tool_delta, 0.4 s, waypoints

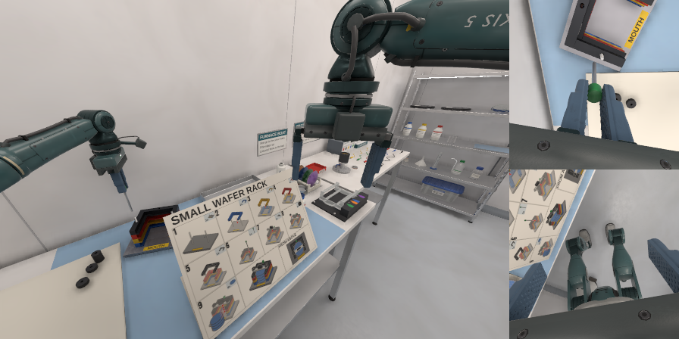R 136 144 271, 0 100 0, 98 0 -21, 110. L -429 293 472, 0 100 0, 40 0 -92, 15. Base. Camera 520, 0 44 90, 100 0 0

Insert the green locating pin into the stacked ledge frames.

R499500500 L572465513501500517485 B500500500
